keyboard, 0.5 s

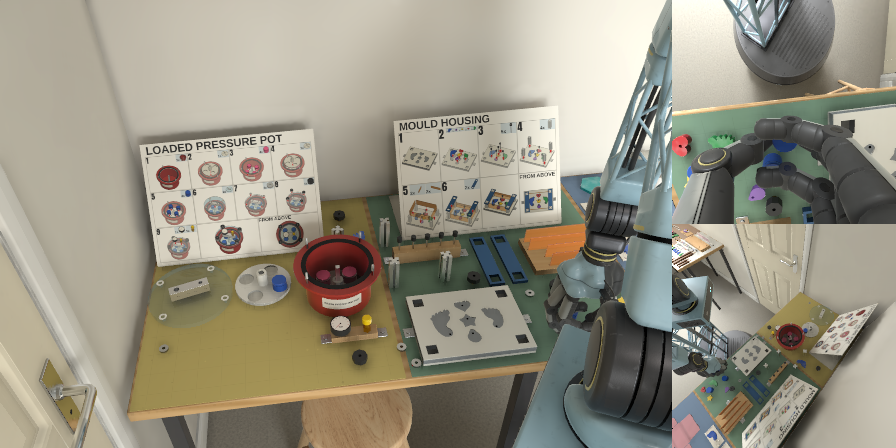R 449 925 774, -7 99 -9, -100 -6 5, 29, tips 0 -26 176, 30 -20 143, 0 27 179, -30 -21 143. Camera 974, -3 64 77, 100 4 0

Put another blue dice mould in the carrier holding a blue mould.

> a56 r86 w20 q2 x15
